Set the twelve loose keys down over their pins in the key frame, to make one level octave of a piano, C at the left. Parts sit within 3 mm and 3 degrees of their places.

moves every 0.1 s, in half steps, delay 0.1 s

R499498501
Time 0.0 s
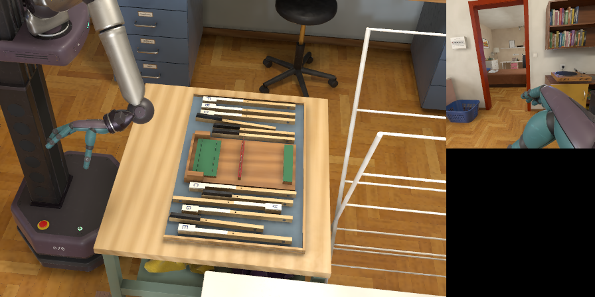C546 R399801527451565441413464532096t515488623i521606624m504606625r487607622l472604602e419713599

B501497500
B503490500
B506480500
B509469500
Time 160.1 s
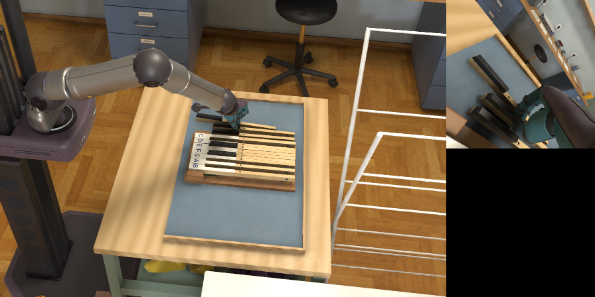C546 R519852615525597497511500599005t515537624i523557626m506557625r490540562l479540556e457738549

R499424499500500494500r500500497l500500498
R496422498500500494500
R496432498499500496500r500501497l500501498
R497446500499500496500
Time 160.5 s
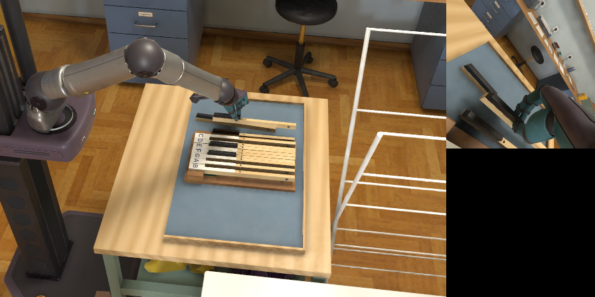C546 R519840615528596498511499599005t515537624i523557626m506557625r490540559l479540553e452729549

R497466500
Rm499489494r500501499l500501499
hold
hold
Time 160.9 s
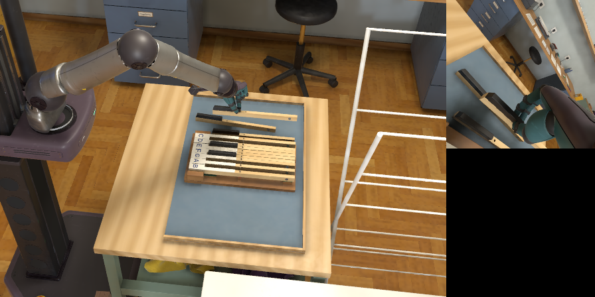C546 R519834615529596497511500599005t515537624i523557626m506557625r490541557l478541552e450726549

R496500484r499501499
R496502469501500499500
R491504440503500497500
R489506417504498499500e486510431
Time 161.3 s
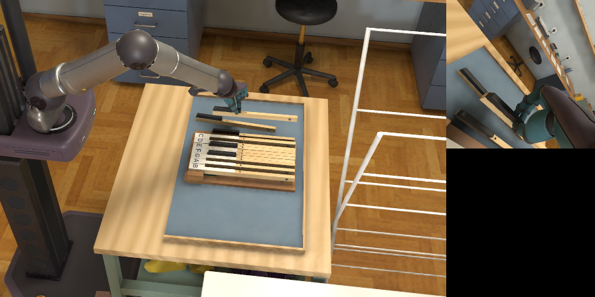C546 R519835612529596497511499599005t515537624i523557626m506557625r490542556l478542551e449727545

R489508402506498497500e479512421
R489510402e478516423
R489518426e486520437
R492520453501500499500e495522459
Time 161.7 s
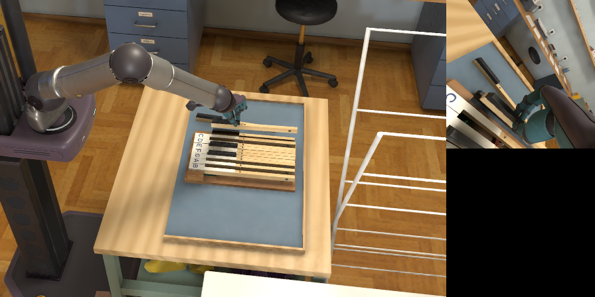C546 R517836596531595500510497599005t515537624i523557626m506557625r490542556l478542551e446729532

R495516477e501516480
R498508491e502508493
Re503502500
hold
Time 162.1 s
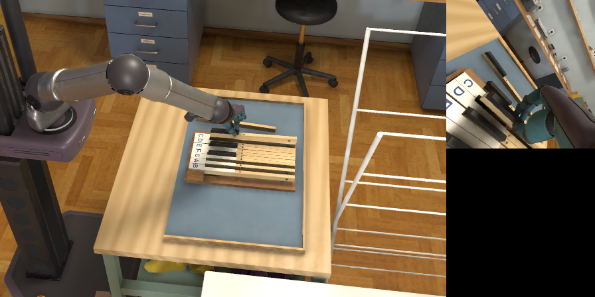C546 R517839592531595501510496599005t515537624i523557626m506557625r490542556l478542551e446731529

hold
R497504500500500497500
R496510501
R496514501502500496500
